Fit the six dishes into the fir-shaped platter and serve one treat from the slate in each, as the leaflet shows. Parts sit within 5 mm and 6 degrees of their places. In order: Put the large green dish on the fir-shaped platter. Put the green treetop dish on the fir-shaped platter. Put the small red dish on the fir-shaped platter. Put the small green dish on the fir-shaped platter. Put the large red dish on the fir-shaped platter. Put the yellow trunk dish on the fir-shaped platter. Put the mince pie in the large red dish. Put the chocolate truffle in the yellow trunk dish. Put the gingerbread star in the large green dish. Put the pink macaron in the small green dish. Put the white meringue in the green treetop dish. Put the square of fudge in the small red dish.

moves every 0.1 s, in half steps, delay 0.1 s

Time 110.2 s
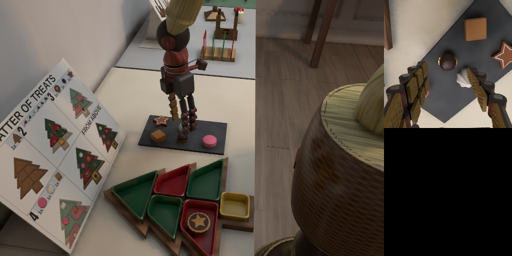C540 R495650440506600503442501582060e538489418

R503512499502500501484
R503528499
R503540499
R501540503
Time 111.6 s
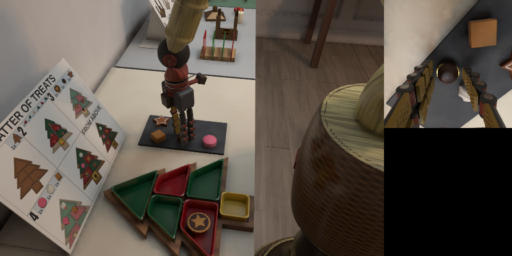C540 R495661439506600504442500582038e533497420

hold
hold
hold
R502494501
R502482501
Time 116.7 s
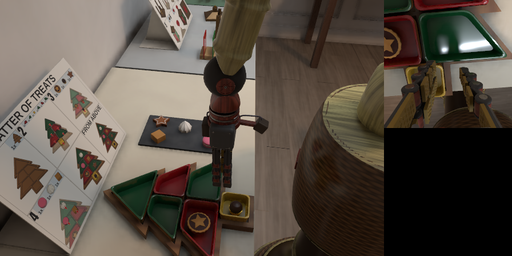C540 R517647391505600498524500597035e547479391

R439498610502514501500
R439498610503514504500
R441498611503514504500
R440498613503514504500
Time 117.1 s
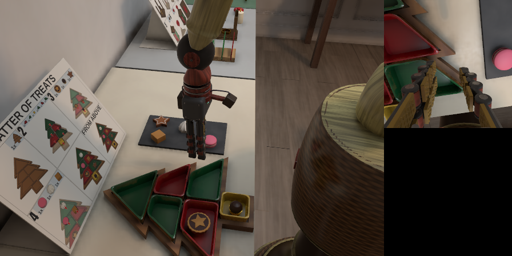C540 R503647414504600498534501594035e544483405

R440498613503514504500
R438498612505512503500
R438498612505514503500
R438500612503514504500
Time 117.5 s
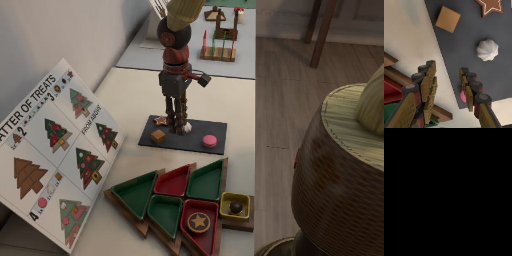C540 R490647439502600499543500590035e540489418

R443504608503514504500
R449508595503512504500
R462512570503510504500
R479514541504508502500
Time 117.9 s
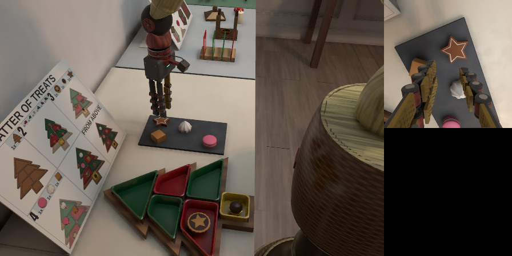C540 R478649459501600499551501586035e536497429

R492512521
hold
hold
hold
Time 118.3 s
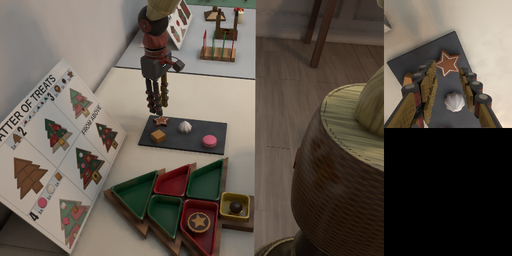C540 R477650461500600500552500585035e535499430

hold
R501504498500500500525
R501512498
R503516499
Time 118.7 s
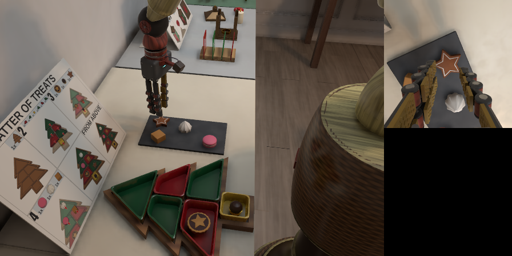C540 R477653461501600500553500585035e535501430

R503514499
R503512499
R503514499
R503516499499502502500
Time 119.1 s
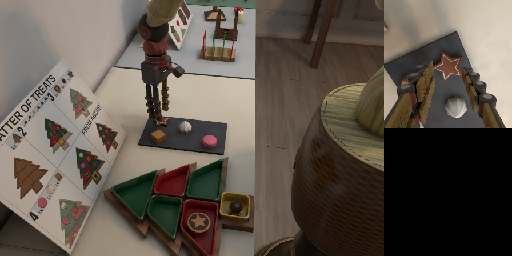C540 R477656461500600500553500585055e533503431

R503516499
R503514499
R503514499
R503514499
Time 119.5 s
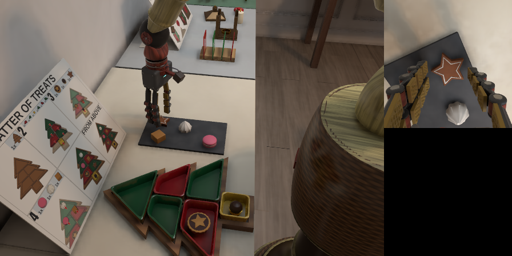C540 R477660461500600500553500585060e532506432

R503514499
R503512499
R502510501
hold
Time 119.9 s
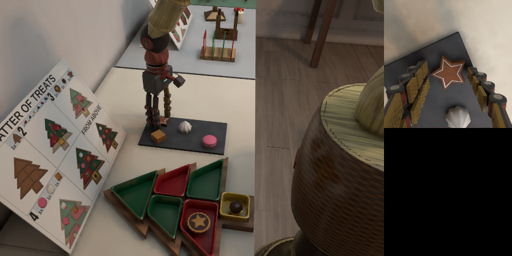C540 R477663461500600500553500585060e531508432

hold
hold
hold
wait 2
R501496498502500501481
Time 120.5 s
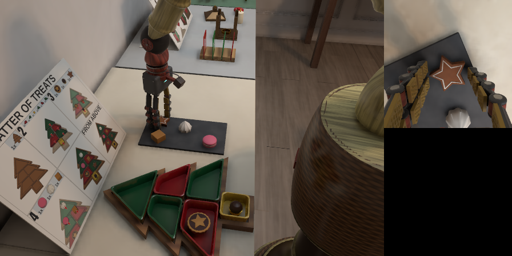C540 R477663461500600500553500585060e531508432

hold
R503496499
hold
hold
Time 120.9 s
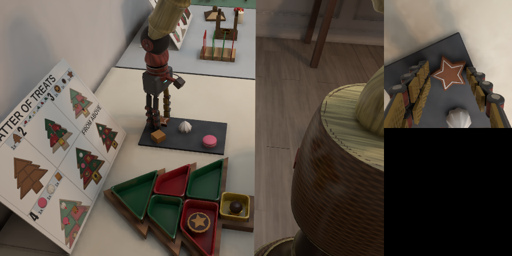C540 R477663461500600501553500585045e531508432

R502498501
hold
hold
R502488501
R502474501
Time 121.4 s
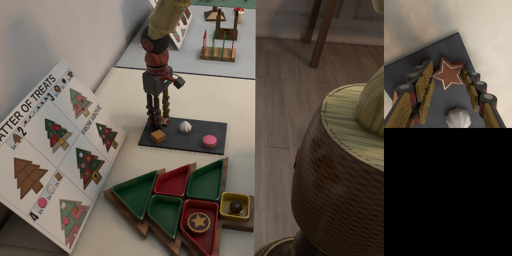C540 R477663461500600501553500585044e531508432

R509452487
R521432464
R533432431500498500500
R548456401
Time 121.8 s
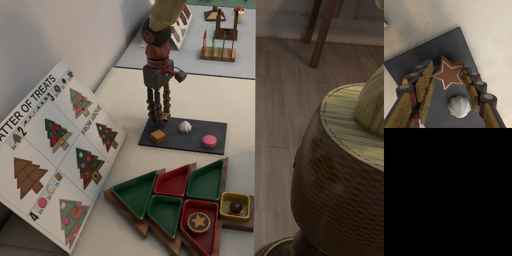C540 R479652456499600501553500585044e537496425

R558482382499496497500
R560494378
R557498379496496498500
R559498380
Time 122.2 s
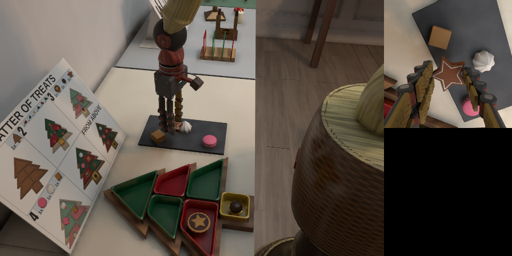C540 R493649427499600501551499586044e541487411

R562498379498496499500
R562500379
R556506385498496499500
R549512399
